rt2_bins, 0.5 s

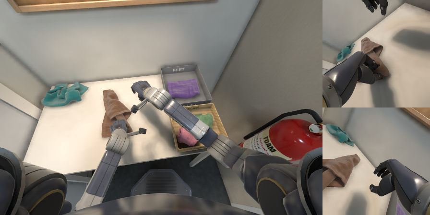R 533 126 941, 29 23 -93, 73 57 37, 36, tips 15 21 124, 21 72 125, 4 73 125, -13 73 122, -28 74 109. L 370 194 833, 9 3 -100, -93 -36 -9, 1, tips 16 -35 125, 23 -51 126, 4 -51 125, -13 -47 122, -28 -49 109. Base. Head 0 58. Camera 102 0 1508, 53 0 -85, 0 -100 0

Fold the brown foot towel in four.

0 128 128 128 128 128 128 159 128 128 128 128 128 128 128 128 128 128 128 128 128 128 128 128 124 125 128 129 133 255 128 128 128 128 128 128 128 128 128 128 128 128 128 128 128 128 128 128 128 128
